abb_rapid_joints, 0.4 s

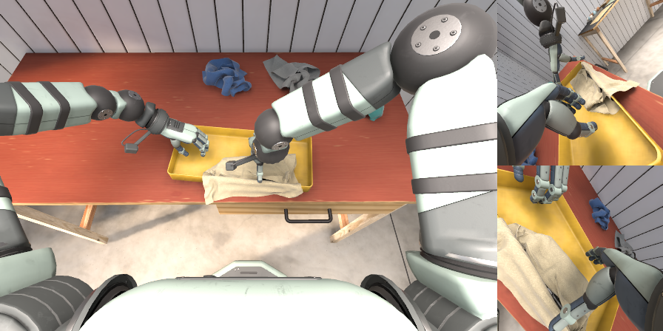R joints 115 3 49 114 48 20 8, 439 -19 930, -15 -1 -99, 98 13 -15, 81, tips 12 -26 93, 17 105 94, 4 105 95, -10 106 92. L joints 109 41 35 93 6 -42 -110, 463 154 940, -9 -16 -98, 3 99 -17, 36, tips 13 -15 104, 17 -64 105, 4 -64 105, -11 -64 102. Torso joints 801. Base. Head 0 62. Camera 120 2 1515, 47 0 -88, 0 -100 0
T_ROB_R: MoveAbsJ [115.3,3.0,48.5,114.0,47.6,19.7,8.1], vmax, fine, tool0;
T_ROB_R: g_MoveTo 80.6;
T_ROB_R: Set_thumb [12.5,-26.4,93.3];
T_ROB_R: Set_index [17.4,104.9,94.0];
T_ROB_R: Set_middle [3.5,105.3,94.9];
T_ROB_R: Set_ring [-10.3,106.1,91.9];
T_ROB_L: MoveAbsJ [109.5,40.5,35.1,93.0,5.5,-42.1,-110.0], vmax, fine, tool0;
T_ROB_L: g_MoveTo 36.3;
T_ROB_L: Set_thumb [12.6,-14.9,104.3];
T_ROB_L: Set_index [17.5,-63.7,105.3];
T_ROB_L: Set_middle [3.9,-63.8,105.4];
T_ROB_L: Set_ring [-10.8,-63.6,102.5];
Set_torso [801.3];
Set_base [0.0,0.0,0.0];
Set_head [0.1,62.0];

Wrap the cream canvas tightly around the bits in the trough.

T_ROB_R: MoveAbsJ [113.6,-2.1,50.4,109.8,53.6,15.8,20.3], vmax, fine, tool0;
T_ROB_R: Set_thumb [12.6,-26.7,93.1];
T_ROB_R: Set_index [17.4,105.1,93.9];
T_ROB_R: Set_middle [3.5,105.5,94.9];
T_ROB_R: Set_ring [-10.2,106.1,91.7];
T_ROB_L: MoveAbsJ [109.3,41.4,34.8,92.4,5.0,-43.2,-110.4], vmax, fine, tool0;
T_ROB_L: g_MoveTo 36.4;
T_ROB_L: Set_thumb [13.1,-14.6,104.5];
T_ROB_L: Set_index [17.4,-63.1,105.3];
T_ROB_L: Set_middle [3.9,-63.7,105.4];
T_ROB_L: Set_ring [-10.7,-63.7,102.4];
Set_base [-0.2,0.1,0.0];
Set_head [0.2,61.9];
